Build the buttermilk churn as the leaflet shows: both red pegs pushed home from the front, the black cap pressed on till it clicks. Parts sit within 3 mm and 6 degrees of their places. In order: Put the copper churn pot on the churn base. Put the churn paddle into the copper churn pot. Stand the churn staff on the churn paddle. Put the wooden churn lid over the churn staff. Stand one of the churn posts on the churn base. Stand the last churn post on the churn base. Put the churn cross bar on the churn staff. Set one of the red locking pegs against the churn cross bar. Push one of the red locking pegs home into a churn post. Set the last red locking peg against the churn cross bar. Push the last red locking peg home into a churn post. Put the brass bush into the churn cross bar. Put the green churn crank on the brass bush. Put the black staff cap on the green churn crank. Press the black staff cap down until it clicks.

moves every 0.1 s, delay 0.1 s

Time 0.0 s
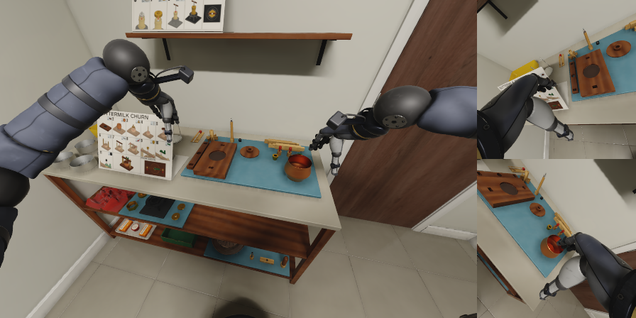C539 R564577346499600500484500599096t515488623i521606624m504606625r487607622l472604602e625518265 L447562363500600500516500401096t515512623i521394624m504394625r487393622l472396602e397551292

hold
R500497500 L500497500
R500491500e500491500 L500491500e500491500
R500483500e500482500 L500483500e500483500
R500477499e500478500 L500477499e500478500
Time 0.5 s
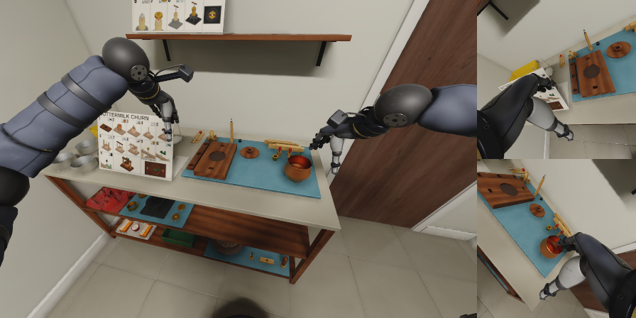C539 R564576346499600500484500599096t515488623i521606624m504606625r487607622l472604602e625519265 L448562363500600500516500401096t515512623i521394624m504394625r487393622l472396602e397552292

R500474499e500478499 L500474499e501476500
R500475500e500478499 L500475500e501477500
R500479500e500479500 L500479500e500479500
R500480500e500479500 L500481500e500480500
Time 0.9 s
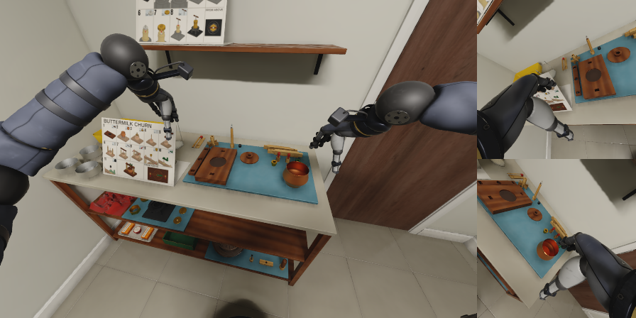C539 R564575346499600500484500599096t515488623i521606624m504606625r487607622l472604602e625518265 L447560364500600500516500401096t515512623i521394624m504394625r487393622l472396602e398551292

R500483500e500480501 L500483500e499481500
R500488500e501484502 L500488500e498486499
hold
hold
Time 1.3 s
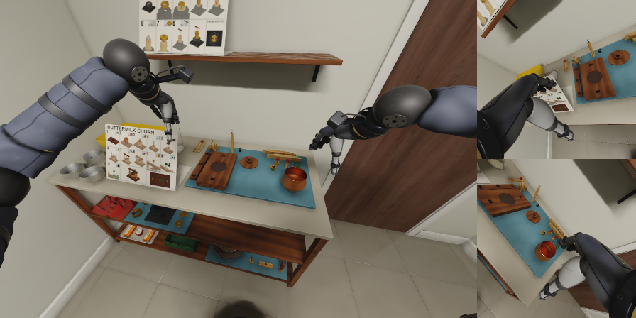C539 R564577346499600500484500599096t515488623i521606624m504606625r487607622l472604602e625518265 L448562364500600500516500401096t515512623i521394624m504394625r487393622l472396602e397552292

hold
hold
L500499499
B500500502
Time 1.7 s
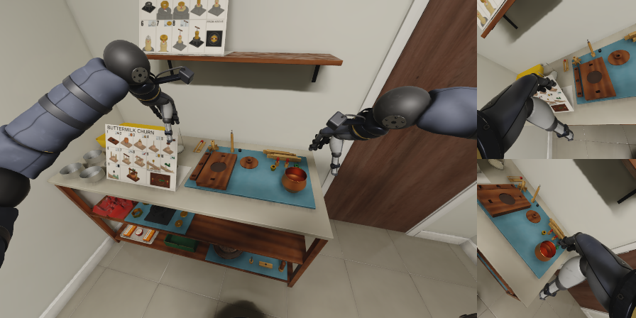C539 R564577346499600500484500599096t515488623i521606624m504606625r487607622l472604602e626518265 L447563364500600500516500401096t515512623i521394624m504394625r487393622l472396602e397551292

B501500511
B503500525
R498500501 L498500500 B506500539
L496501501 B507500551
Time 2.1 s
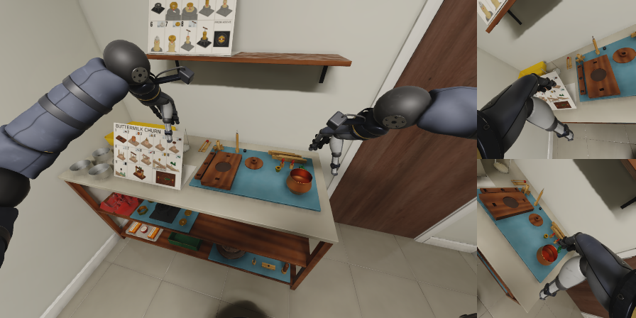C539 R564577346499600500484500599096t515488623i521606624m504606625r487607622l472604602e626518263 L447562363499600500516500401096t515512623i521394624m504394625r487393622l472396602e398551294

R497500501 L496501501 B508500561
B509501568
R499499499 B510501571
B509501571
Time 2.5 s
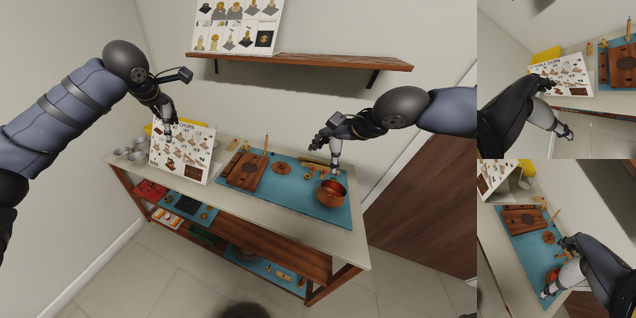C539 R564577346499600500484500599096t515488623i521606624m504606625r487607622l472604602e627518261 L447563363500600500516500401096t515512623i521394624m504394625r487393622l472396602e399551294

B509501569
L500499499 B509501565
B508500557
B506500546
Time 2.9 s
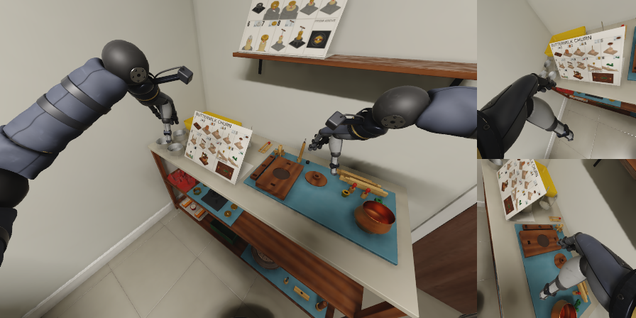C539 R564577346499600500484500599096t515488623i521606624m504606625r487607622l472604602e626517262 L447563363500600500516500401096t515512623i521394624m504394625r487393622l472396602e399551293

B504500534
L502499499 B503500521
R502500499 B503500507
R503500499 L503500500 B509500500
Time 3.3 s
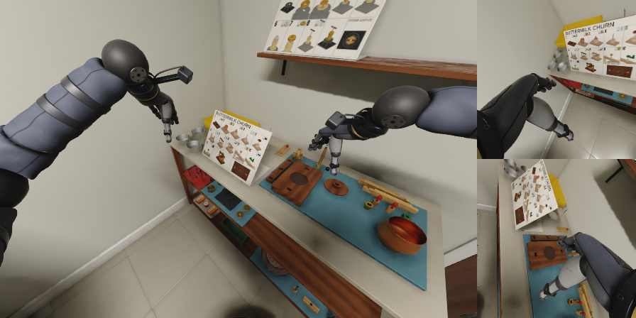C539 R564577346499600500484500599096t515488623i521606624m504606625r487607622l472604602e626517265 L447562363500600500516500401096t515512623i521394624m504394625r487393622l472396602e397551292

B522500499
B536500500
R498503506 B546500500
B554500500
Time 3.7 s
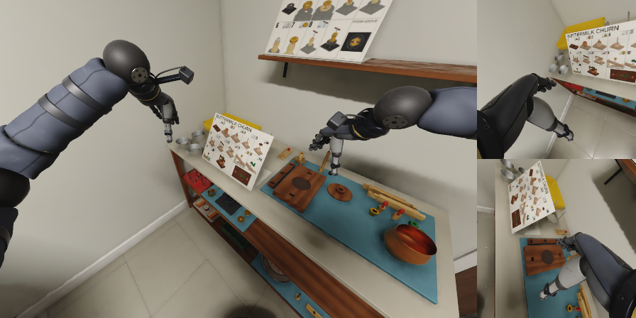C539 R564577346499600500484499599096t515488623i521606624m504606625r487607622l472604602e626518264 L447562364499600501516501401096t515512623i521394624m504394625r487393622l472396602e397551291

B559500500
B561500500
B558500500
L500499500 B553500501
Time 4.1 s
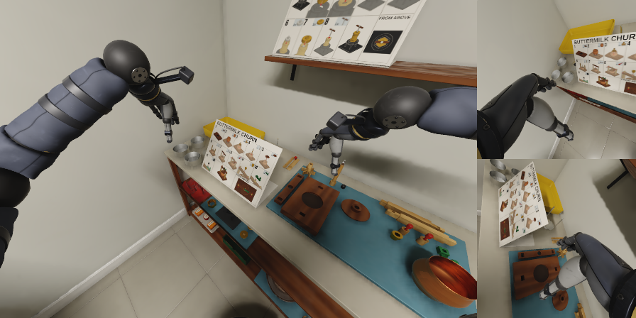C539 R564577346499600500484500599096t515488623i521606624m504606625r487607622l472604602e626518265 L448563363500600500516500401096t515512623i521394624m504394625r487393622l472396602e397551292

B544500501
B533500501
B519500500
B507500498
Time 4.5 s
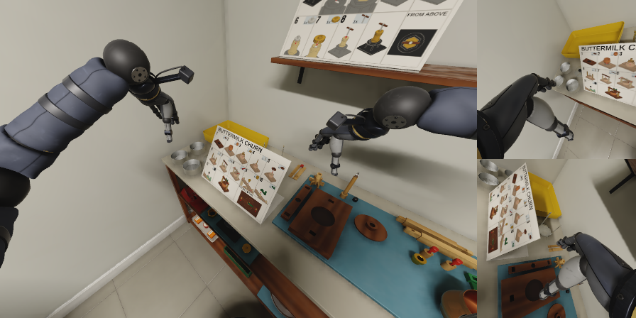C539 R564578346499600499484501599096t515488623i521606624m504606625r487607622l472604602e626518264 L448563363500600499516499401096t515512623i521394624m504394625r487393622l472396602e398551290

B501500490
B502500477
L501500500 B505500462
R502502503 L502502504 B507500449
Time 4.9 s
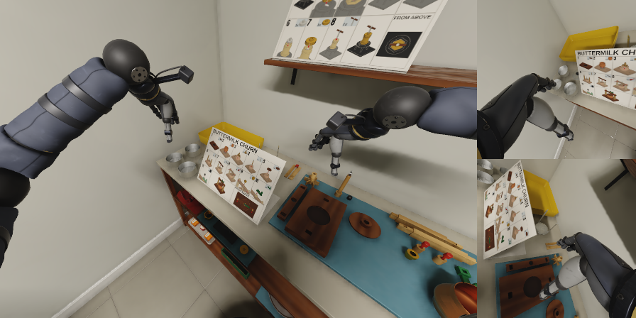C539 R564577346499600500484500599096t515488623i521606624m504606625r487607622l472604602e625518268 L448562364500600500516500401096t515512623i521394624m504394625r487393622l472396602e397551291

B508500439
R502500499 L503500500 B508500433
B509499429
B509499427
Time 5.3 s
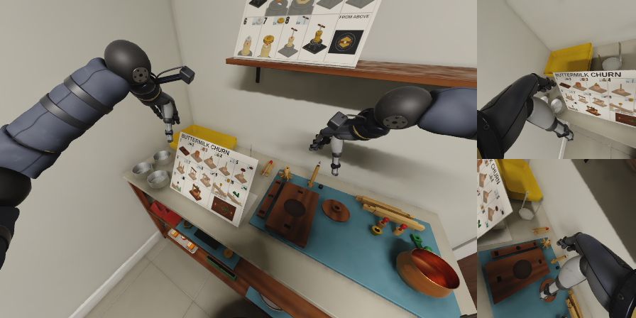C539 R565577346499600500484500599096t515488623i521606624m504606625r487607622l472604602e624518268 L448563364500600500516500401096t515512623i521394624m504394625r487393622l472396602e396551288

R500500500 B509499429
B508500435
B507500443
L499499499 B506500453
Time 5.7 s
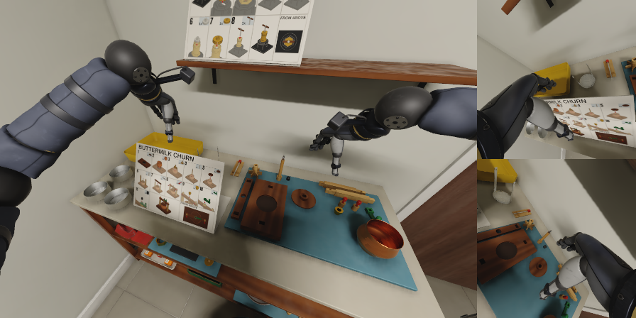C539 R565577346499600500484500599096t515488623i521606624m504606625r487607622l472604602e625518267 L448563364500600500516500401096t515512623i521394624m504394625r487393622l472396602e396551289

B505500465
R498499500 L498499499 B503500479
hold
R497500500 L497500499
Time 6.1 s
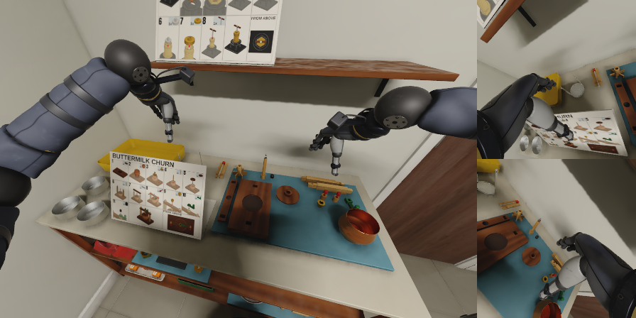C539 R564577346499600500484500599096t515488623i521606624m504606625r487607622l472604602e625518265 L448562364499600500516500401096t515512623i521394624m504394625r487393622l472396602e397551292

R498499499
hold
hold
hold
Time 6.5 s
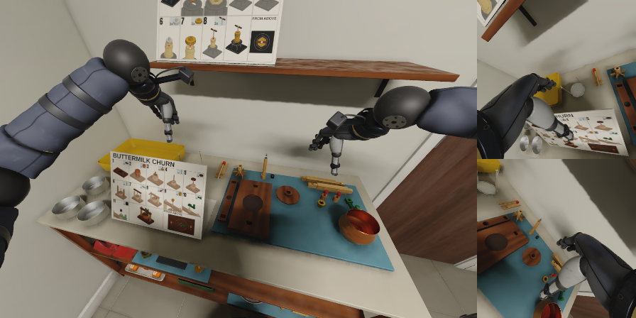C539 R564577346499600500484500599096t515488623i521606624m504606625r487607622l472604602e626518265 L448562364500600500516500401096t515512623i521394624m504394625r487393622l472396602e397551292

hold
hold
hold
Rt500498500i500503499m500501500
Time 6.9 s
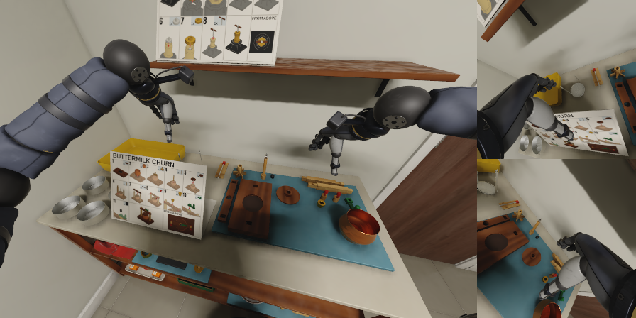C539 R564577346499600500484500599096t515488623i521606624m504606625r487607622l472604602e626518265 L448562363500600500516500401096t515512623i521394624m504394625r487393622l472396602e397551292

Rt500492496i500510495m500506497r500503499l500501499
Rt499485491i500516491m500514491r500509495l499506496
Rt502481487i500519487m500516489r500518488l498513490
Rt504483487i500517486m500516487r500519486l498516486
Rt502490492l498515486
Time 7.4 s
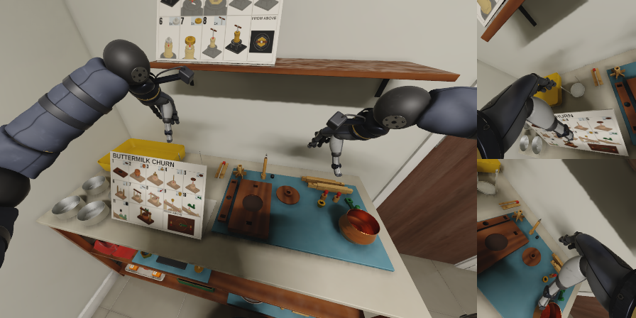C539 R564577346499600500484500599096t515476617i521616620m504616620r487613619l472607601e625518265 L447562363500600500516500401096t515512623i521394624m504394625r487393622l472396602e397551292

Rt498496496m500507494r500507493l499509490
Rr500503497
Rt498501501i500498502m500499501r500498502l501499501
R505505498500498500500t500508507i500489509m500490509r500489510l502490510
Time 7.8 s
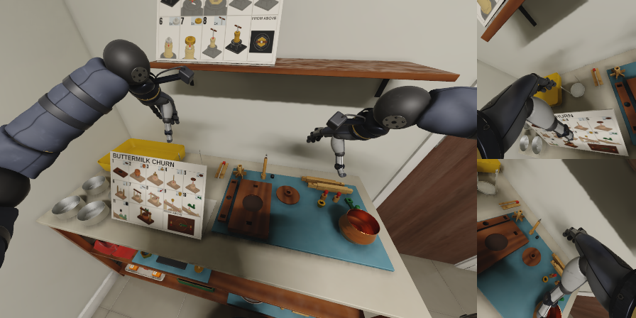C539 R564577346499600500484500599096t516464607i521629608m504629608r487630605l470622587e626518265 L448562363500600500516500401096t515512623i521394624m504394625r487393622l472396602e397551292

R513513495500494500500t500512510i500487510m500489510r500488510l501495505
R519519493500492500500t500512509i500488509m500488509r500488508l501495505
R522521492500491500500t500508505i500494504m500494504l500497502
R522522492500490500500t500505503i500497502m500495503r500497502e517544485
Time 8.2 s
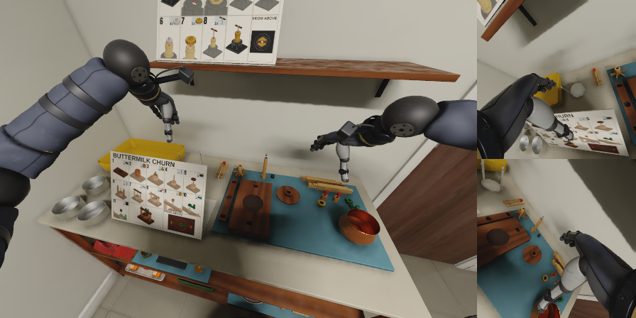C539 R568581345499600500478500598096t515473615i521619616m504621617r487619614l472614595e631527262 L448562363500600500516500401096t515512623i521394624m504394625r487393622l472396602e398551292

R520523492500490499500t500499500i500496502m500498501e509520482
R520524491500490499500t500492495i500499501e501492479
R522524490499489500500t500498499e498484480
R527527490500488500500t500507502i500498500m500498500
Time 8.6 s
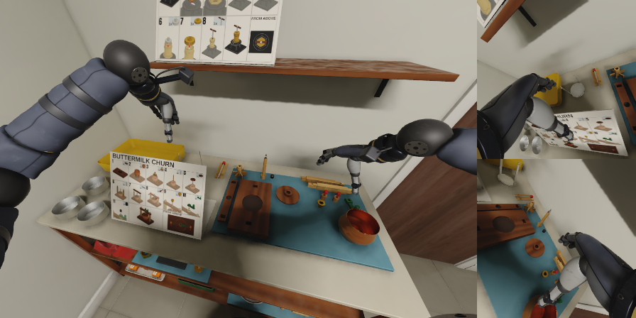C539 R578592341499600500462500592096t515476617i521613620m504614621r487615617l472611597e635537254 L447563363500600500516500401096t515512623i521394624m504394625r487393622l472396602e397551292

R532532489500487500500t500520507i500491503m500495501
R534535488500485499500t500501500i500501499m500501500
R534535487500485499500t501500500i500501500m500501500
R533535487500485499500t500493498i500505498m500503500
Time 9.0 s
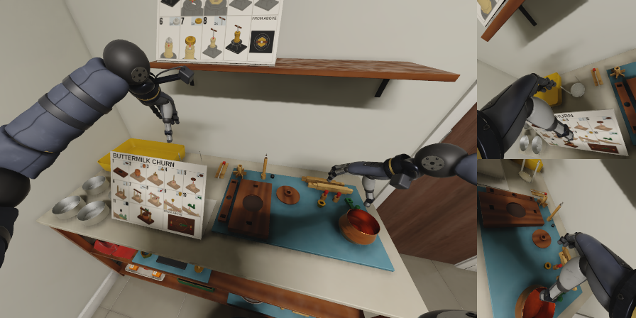C539 R591606337499600500444500583096t515487621i521608622m504612621r487615617l472611597e636535247 L447562363500600500516500401096t515512623i521394624m504394625r487393622l472396602e397551292

R532534487500484499500
R531533488500485500500i500502499
R530532489500486500500
R524525491500488499500
